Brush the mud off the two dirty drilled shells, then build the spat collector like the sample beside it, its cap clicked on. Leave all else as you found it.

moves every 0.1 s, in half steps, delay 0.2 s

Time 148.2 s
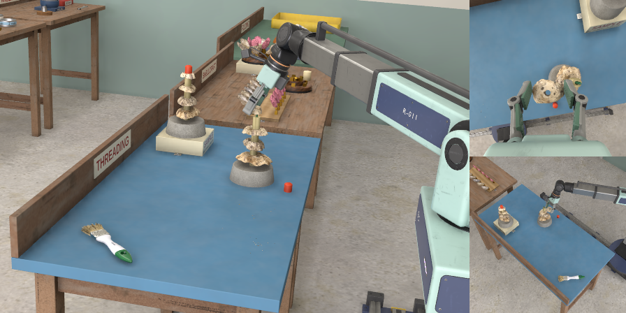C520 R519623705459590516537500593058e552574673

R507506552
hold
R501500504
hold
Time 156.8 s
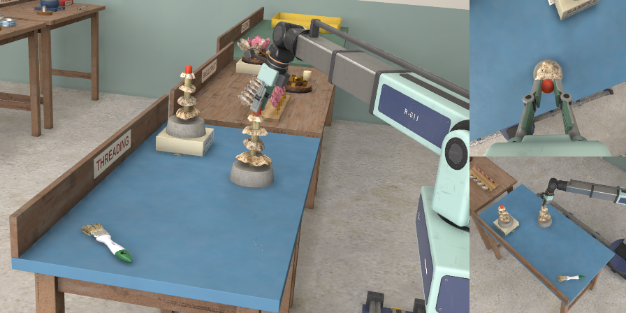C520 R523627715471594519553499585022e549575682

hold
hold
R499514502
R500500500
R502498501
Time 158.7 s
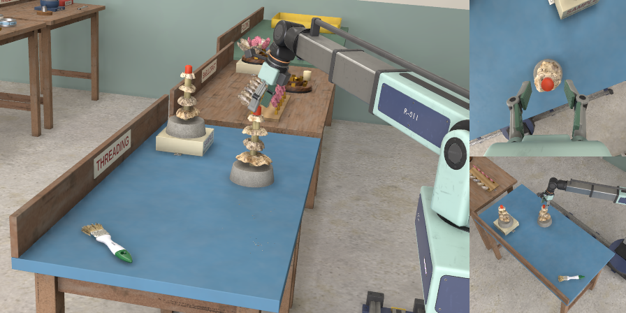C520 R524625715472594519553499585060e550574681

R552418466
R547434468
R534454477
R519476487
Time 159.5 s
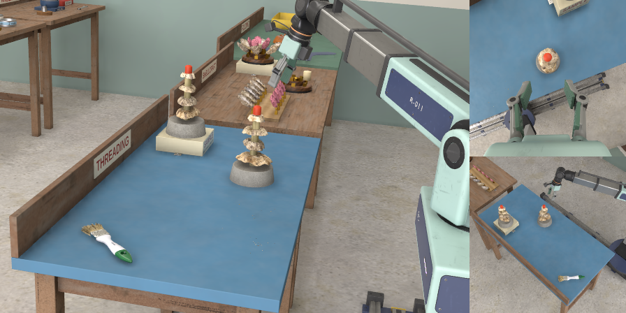C520 R536605707471594519553499585060e561556673

hold
hold
hold
hold
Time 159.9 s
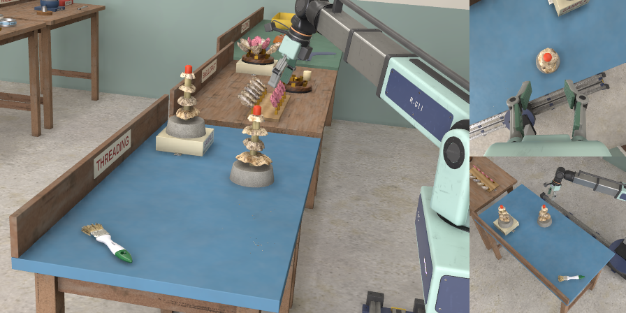C520 R536605707472594519553499585060e561556673

hold
hold
hold
hold
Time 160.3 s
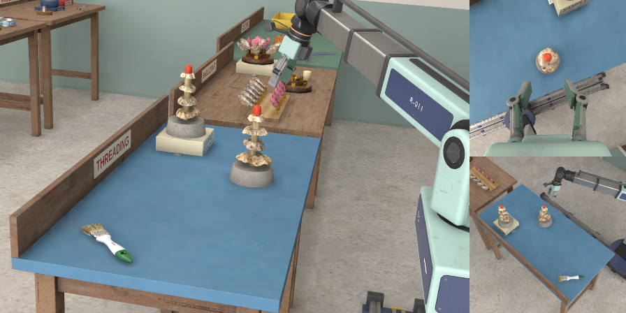C520 R536605707472594519553499585060e561556673

done
